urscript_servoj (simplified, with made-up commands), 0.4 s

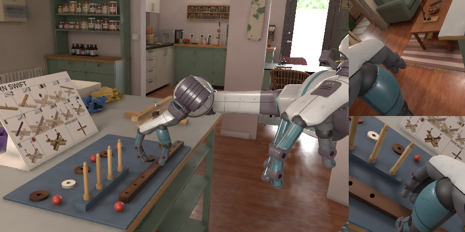R joints 102 65 -54 127 51 -113 92, 664 -363 911, 0 0 -100, 68 -73 0, 39, tips 21 28 153, 34 88 154, 9 88 154. L joints 145 54 -74 132 82 -98 77, 585 138 1089, 0 0 -100, -100 0 0, 119, tips 21 14 152, 30 -130 154, 6 -130 154. Torso joints 272. Base. Camera 1025 494 1331, -43 -86 -28, -90 44 3
right: servoj([1.7887, 1.1379, -0.9496, 2.2111, 0.8890, -1.9643, 1.6030])
right: rq_move(170)
right: set_thumb([0.021, 0.028, 0.153])
right: set_index([0.034, 0.088, 0.154])
right: set_middle([0.009, 0.088, 0.154])
left: servoj([2.5288, 0.9392, -1.3002, 2.3098, 1.4337, -1.7025, 1.3361])
left: rq_move(0)
left: set_thumb([0.021, 0.014, 0.152])
left: set_index([0.030, -0.130, 0.154])
left: set_middle([0.006, -0.130, 0.154])
set_torso([0.272])
set_base([0.000, 0.000, 0.0000])

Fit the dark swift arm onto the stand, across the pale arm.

right: servoj([1.7785, 1.1428, -0.9513, 2.2136, 0.8836, -1.9514, 1.6062])
left: servoj([2.5296, 0.9383, -1.2997, 2.3091, 1.4343, -1.7029, 1.3361])
set_base([0.000, 0.000, 0.0001])
